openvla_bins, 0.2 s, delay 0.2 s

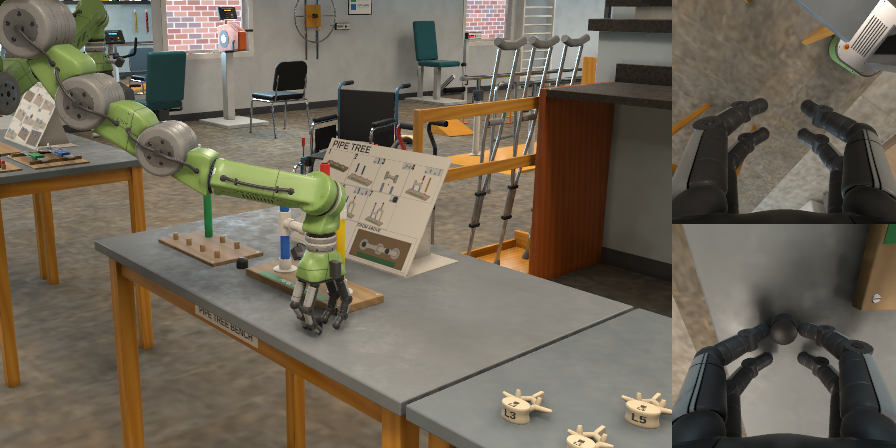R -29 191 1586, 0 97 25, 77 -16 62, 29, tips 18 -22 146, 18 23 146, -18 23 147, -18 -21 147. L -679 -342 2340, 0 97 26, -36 25 -90, 33, tips 18 25 146, 18 -25 147, -18 -24 147, -18 24 147. Base. Camera 1467, 0 -97 -26

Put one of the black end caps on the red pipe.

128 128 128 128 128 128 57 128 124 128 128 131 128 128 124 128 128 131 128 128 128 128 128 128 128 67 128 128 128 128 128 128 128 128 128 128 128 128 128 128 128
